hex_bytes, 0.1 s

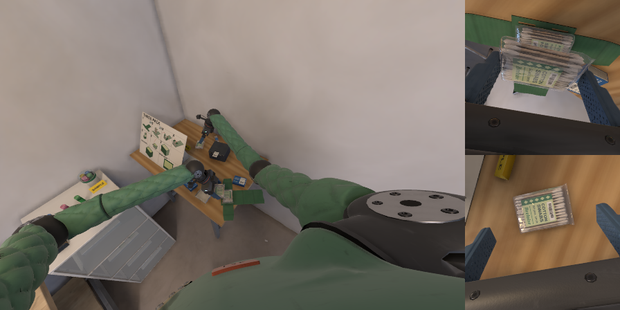R -217 757 850, -49 87 4, 8 0 100, 110. L -73 757 416, 46 89 0, 0 0 100, 83. Base. Camera 1699, 0 75 66, 100 0 0

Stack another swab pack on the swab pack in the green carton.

7E87F88378008008000007EA8008328008008004A7800800800
